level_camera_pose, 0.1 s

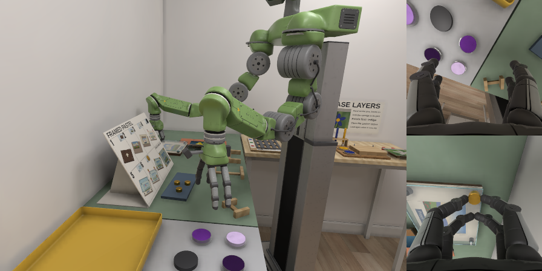R -261 428 1385, 0 100 7, -100 0 7, 20, tips 18 -17 147, 18 19 147, -18 7 143, -18 -7 142. L 37 339 656, 0 100 0, -32 0 95, 126, tips 18 74 147, 18 -74 147, -18 -74 147, -18 74 147. Base. Camera 478, 1 26 97, 100 -4 0
R435607596500600507400500507020t500500500i500500500m500500500r500500500 L509585414500600500468500595126t500500500i500500500m500500500r500500500 B500500500

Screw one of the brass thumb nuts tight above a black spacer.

R436607596503600507408500539005t500505499i500491497m500499500r500501499
